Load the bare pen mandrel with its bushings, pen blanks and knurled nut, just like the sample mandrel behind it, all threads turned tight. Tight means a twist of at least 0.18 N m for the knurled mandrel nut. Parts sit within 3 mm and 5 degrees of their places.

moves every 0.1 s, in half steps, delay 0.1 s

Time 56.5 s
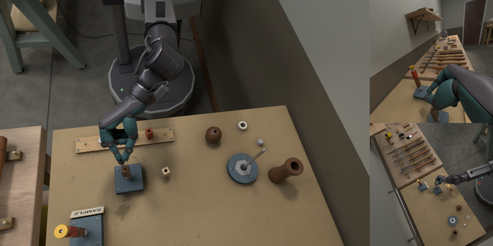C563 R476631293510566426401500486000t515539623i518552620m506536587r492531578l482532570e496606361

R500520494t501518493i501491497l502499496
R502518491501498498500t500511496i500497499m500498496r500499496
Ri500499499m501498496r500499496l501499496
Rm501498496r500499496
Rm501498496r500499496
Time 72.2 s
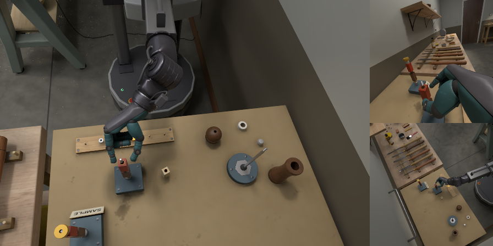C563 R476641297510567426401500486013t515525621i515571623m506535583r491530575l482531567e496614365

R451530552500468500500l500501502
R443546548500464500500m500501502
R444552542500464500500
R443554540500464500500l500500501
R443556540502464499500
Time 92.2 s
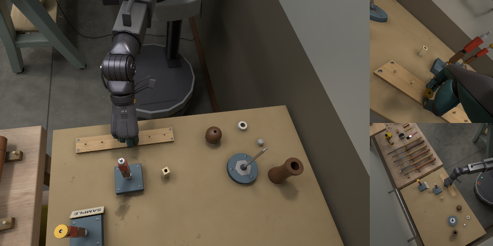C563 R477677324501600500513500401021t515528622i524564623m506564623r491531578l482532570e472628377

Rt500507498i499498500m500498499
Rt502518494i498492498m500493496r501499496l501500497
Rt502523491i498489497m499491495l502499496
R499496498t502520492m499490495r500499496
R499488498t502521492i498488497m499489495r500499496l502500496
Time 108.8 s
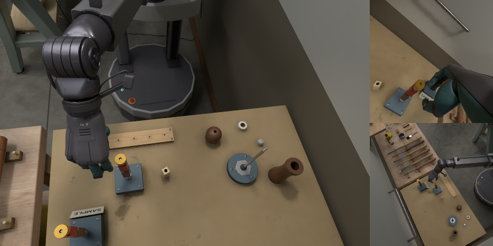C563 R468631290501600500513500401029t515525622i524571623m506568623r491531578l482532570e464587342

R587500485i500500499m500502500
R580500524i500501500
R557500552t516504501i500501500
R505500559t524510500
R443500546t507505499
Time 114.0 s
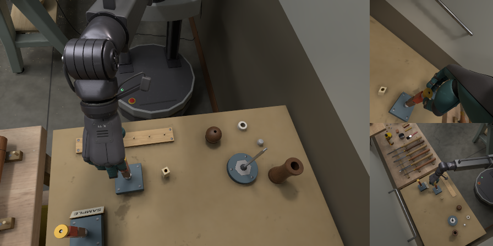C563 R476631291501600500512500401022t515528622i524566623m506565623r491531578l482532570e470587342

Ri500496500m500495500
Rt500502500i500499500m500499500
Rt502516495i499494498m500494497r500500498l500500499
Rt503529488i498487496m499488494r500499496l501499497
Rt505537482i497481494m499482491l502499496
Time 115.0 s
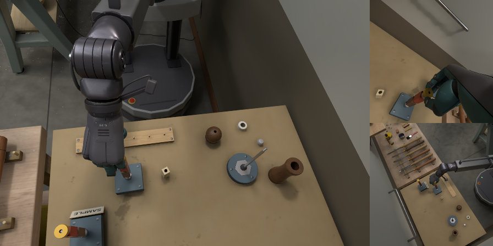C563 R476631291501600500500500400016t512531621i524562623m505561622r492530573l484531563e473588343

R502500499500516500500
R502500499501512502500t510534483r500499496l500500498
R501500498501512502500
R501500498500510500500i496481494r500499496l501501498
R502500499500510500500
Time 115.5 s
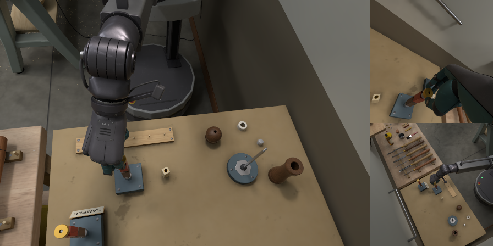C563 R476631291500600500486500401015t511532621i524562623m505560622r492528568l483530559e477588343

R504500499500512500500
R504500499500512500500t512534482r500500497l500500499
R502500499502510499500
R502500499502510499500
R502500499500512500500
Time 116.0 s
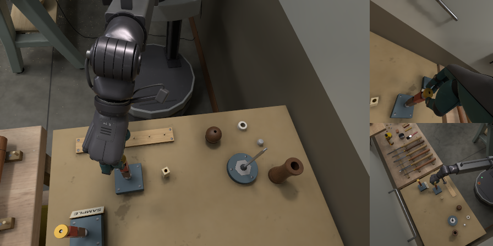C563 R476631291500600500477500403015t510532621i524562623m505561622r492528565l483531556e479588343

R502500499500512500500
R504500499500512500500t514534482i497480493r500501498
R503500497500512500500
R504500499500510500500
R504500499500508500500t516534482
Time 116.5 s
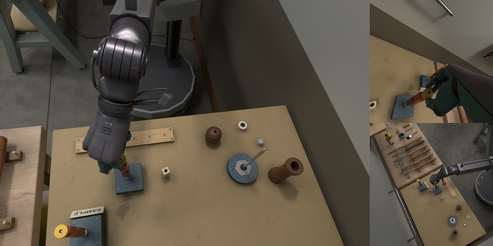C563 R476631291500600500467500406014t509532621i525561623m506560622r492529564l483531556e482588343

hold
R504500499502504499500
R504500499502504499500t517535482
R504500499500504500500
R504500499500506500500
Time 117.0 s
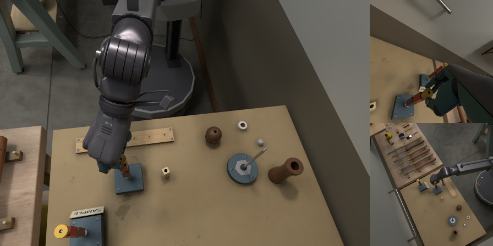C563 R476631291500600500464500407014t510532621i525561623m506560622r492529564l483531556e483588343

R504500499500510500500t518535481i495480493
R504500499500510500500
R503500497500508500500
hold
R505500496500504500500
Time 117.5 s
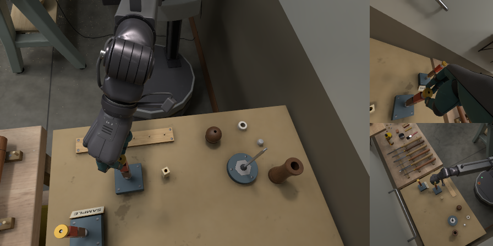C563 R476631291500600500458500409014t511532621i524562623m506560622r492529564l483531556e484588343

R505500496500506500500
hold
R501500498500500500500t518536480i496478492m500484492
hold
hold
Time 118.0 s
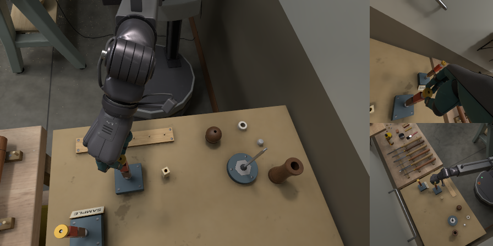C563 R475631291500600500457500410015t513531622i526562623m507560622r492529564l483531556e484588342

Ri494477491m497484492
hold
hold
Rt514529486i488481493m500498499
R509500495t511522490i488485495m501507503
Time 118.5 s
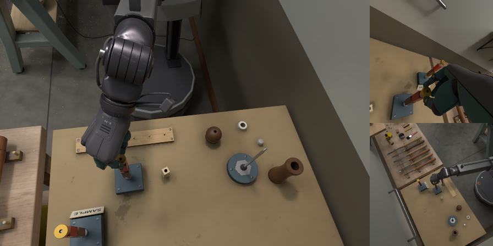C563 R475631292500600500456500410008t516532622i532561622m505549617r492529564l483531556e484588343

Rt509518493i491488497m501513506
Rt506514495i497490498m501515507
Rt505512496i499491498
Rt504510497i499492498m501513506
R501502498500500500500t503508497i499493498
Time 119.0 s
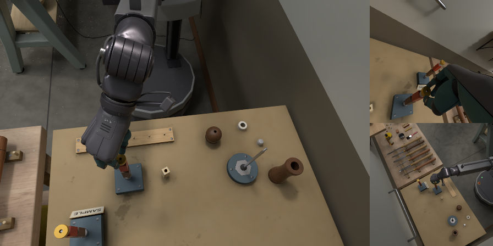C563 R475631292500600500456499410011t516532622i523566623m505551618r492529564l483531556e484588343

hold
Rm501509503
Rt504507498m500496498l500500501
hold
R500500500
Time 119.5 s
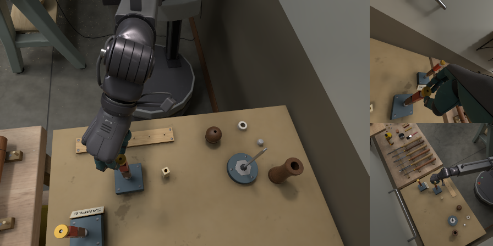C563 R475631292500600500456499410017t515531621i523566623m506561622r492529564l483531556e484588343

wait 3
Rt503506498i499493499
Rt501503499i500497500
Rt500499500i500500499r500499500
Ri500501500m500501500r500499500
Rt500499500r500500499
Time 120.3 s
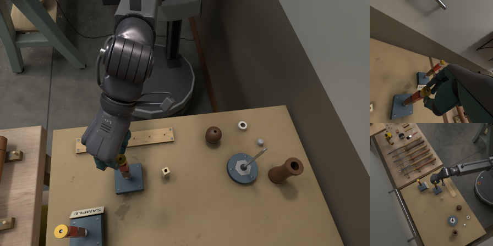C563 R475631292500600499456499410017t515531621i524567623m506558621r492528564l483531556e484588343

Rt500499500i500501500m500502500r500501500
Rt500498500i500501500m500503500
R499500498t500496500i500504500m500505500
hold
Ri500502500m500507501r499500503l500500502
Rt500498500m500506501r499501506l500500508
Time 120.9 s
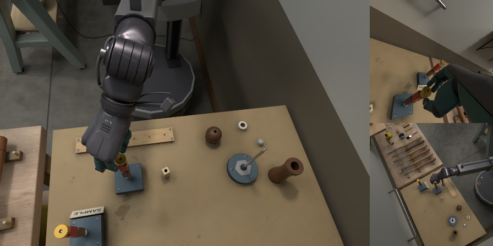C563 R475631292500600500456499410026t515527622i524571623m506564621r492529565l483531557e484588343

Ri500499500m500505501l500500506
Rl500501509
R501500498500498500500r500501503
R507500494500494500500r500501503l500501505
R507500494500488500500r500501503l500502504
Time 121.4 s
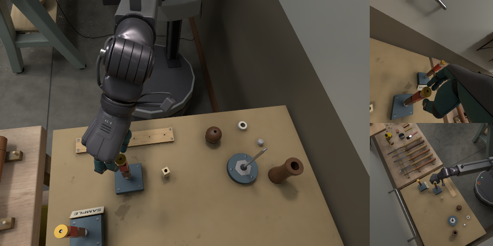C563 R475631292500600500457499410029t515525621i524570623m506569623r492530573l482531566e484588343

R505500496500482500500r500501503l500501502
R502500499500476500500l500501502
R502500499500470500500r500500502l500500502
R501500498500466500500
R501500498501464498500
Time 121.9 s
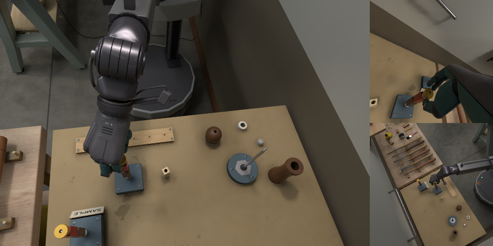C563 R476631291499600500477499403029t515525621i524570623m506569623r492531577l482532569e481588343

R502500499501466498500l500500501
R502500499500468500500
R501500498500472500500
R499500498500478500500
R500500500500484500500
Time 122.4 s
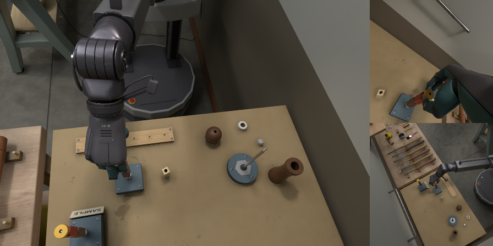C563 R477631291500600500506500400029t515525621i524570623m506569623r492531578l482532570e474588343

R500500500500490500500
hold
hold
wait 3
R502500499
hold
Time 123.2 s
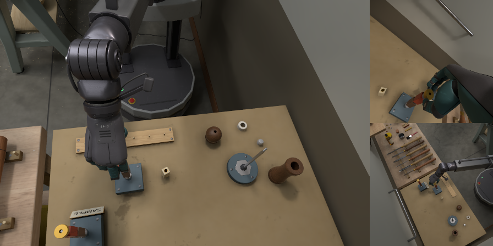C563 R477631291500600500512500401029t515525621i524570623m506569623r492531578l482532570e472588342

hold
R503500495
R518502478502498499500
R536502466
R541500496t501503500m500501500
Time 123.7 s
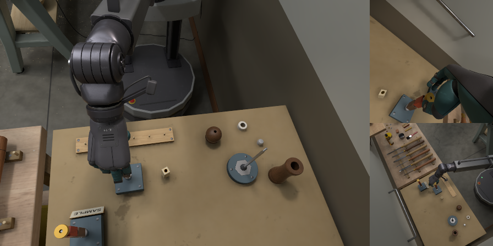C563 R480631288500600501513501401034t515521622i524570623m506569623r492531578l482532570e473587340

R528500538t500505500
R485500556499500498500t500502500
R440500545
R415500510
R410500477t500499500m498493499
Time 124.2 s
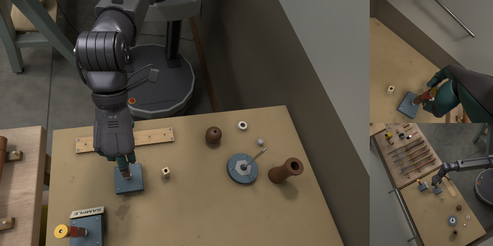C563 R479631296501600500514500401035t515526622i524570623m510582624r492531578l482532570e473588347

R442500451m497484498
R492500444i496490499m499493499
R537500477i499497500m500499500
R547500517
R533498526
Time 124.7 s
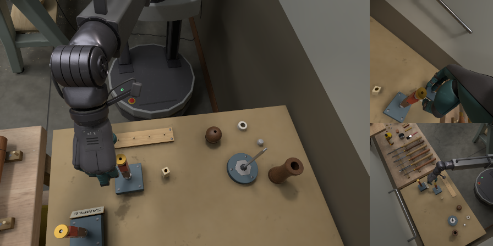C563 R473631288501600501513501401030t515525622i523569623m506569623r492531578l482532570e467587339

Rt501501500
hold
hold
Rt500502500i500495500m500498500
Rt500505500i500492499m500495500
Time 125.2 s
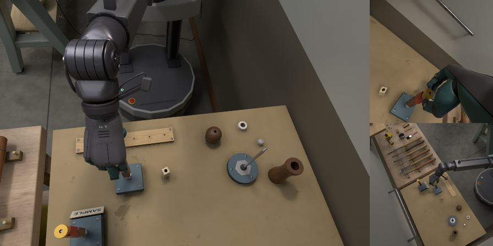C563 R476631291501600501513501401030t515525622i523569623m506570623r492531578l482532570e471587342

Rt500505500i500492499m500495500
Rt500505500i500493499m500495500
Rt500500499i500501500m500495500
Rm500495500
Rt500509497i500497499m500497498
Rt502523492i499489497m499491495r500499496l501500497
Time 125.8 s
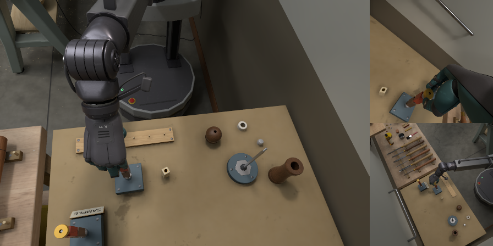C563 R476631291501600501513501401021t515527622i523564623m507563624r492531578l482532570e471587342

R500500500500502500500t502524492i499488497m499490495l502499496
R502500499500512500500t503525491i498489497m499489495r500499496
R502500499500522500500t503526490i498488497m500488495r500499496l502500496
R501500498500526500500t504527488i497487496m500487494r500499496l502500496
R501500498500524500500t505530486i497485495m499485493r500499496
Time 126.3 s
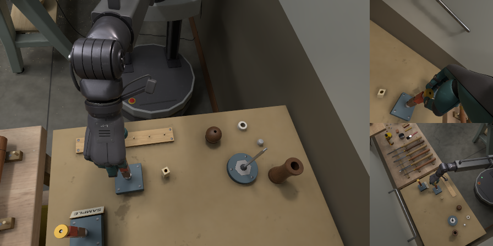C563 R477631291501600501502501400017t514530622i524561623m506563622r492530574l483531565e473588343

R501500498501518502500t507534484i497484495m499483492r500499496l501499496
R499500498501514502500t508535482i497483494m499482491r500499496l500499496
R499500498500512500500t510535482r500499496
R500500500500512500500r500499496l500500498
R500500500500510500500i497484495r500499496l500501498
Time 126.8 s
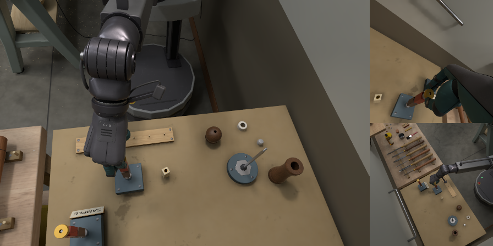C563 R477631291501600501487501401016t511531622i523560622m507563622r492529568l483530559e477588343

R499500498500510500500
R499500498500512500500
R499500498500512500500t512535482m498481491r500501498
R498500499500508500500
R498500501500506500500t514535482r500501498
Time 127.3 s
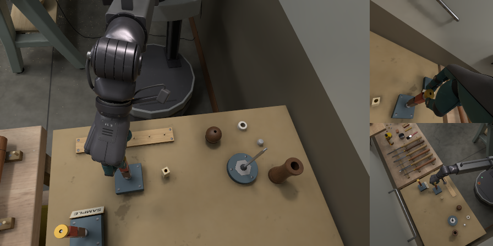C563 R477631291501600500478501402016t510531621i523560622m507563623r492528565l483531557e479588343

hold
R498500499500504500500t515535481m498480490r499500498
R498500499500506500500
hold
R500500500500504500500t516536481m495480490
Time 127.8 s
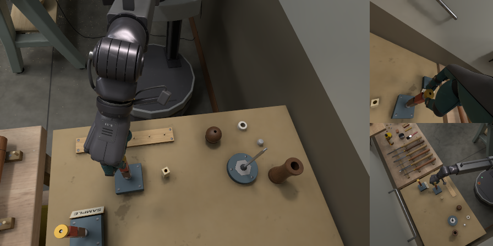C563 R477631291501600500475500403016t510530621i523560622m510563623r492529564l483531557e480588343

R500500500500506500500
hold
R499500498500504500500t516536480i497483494m503485493l501500500
R499500498500506500500t515536480m505489495
R500500500500500500500
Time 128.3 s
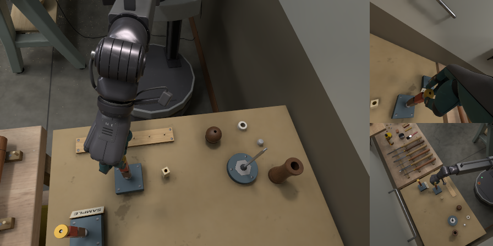C563 R476631291501600500472501404014t513531621i524561623m502560621r492528564l483531557e481588343

Rt513535481i496480493m502486493
hold
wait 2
R502500499500500500500
hold
Rt509534482i498477492m498486493
